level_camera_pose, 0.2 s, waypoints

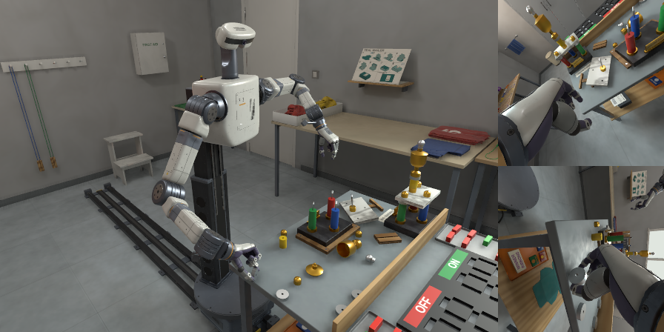R -7 750 862, 54 82 -20, 36 -1 93, 21, tips 16 21 125, 15 70 126, 6 43 74, -10 40 66, -21 39 60. L 370 573 1475, 0 100 0, -68 0 73, 25, tips 15 -19 124, 15 -75 125, 6 -43 74, -10 -40 66, -22 -40 59. Base. Camera 775, -1 38 92, 100 3 0
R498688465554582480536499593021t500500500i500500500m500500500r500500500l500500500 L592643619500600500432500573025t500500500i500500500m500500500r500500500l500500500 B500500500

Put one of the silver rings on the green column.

R499682466553582480537498593005t501514497i502485496m500500497r500500497l501500497
